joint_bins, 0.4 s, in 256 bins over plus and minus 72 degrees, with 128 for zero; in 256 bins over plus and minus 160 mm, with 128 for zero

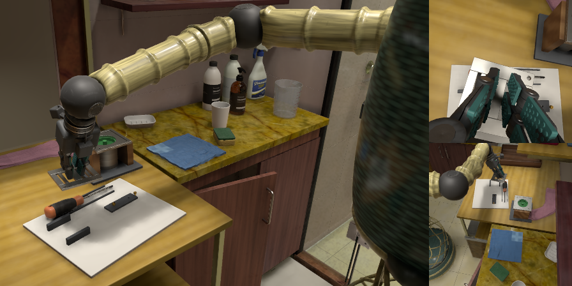R joints 85 5 78 86 59 83 -76, 793 194 151, 43 -14 -89, -30 -95 0, 16. Torso joints 819. Base. Camera 61 724 635, 48 -76 -43, -83 -56 6

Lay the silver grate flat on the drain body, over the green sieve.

129 140 128 128 128 121 114 1 130 128 128 128
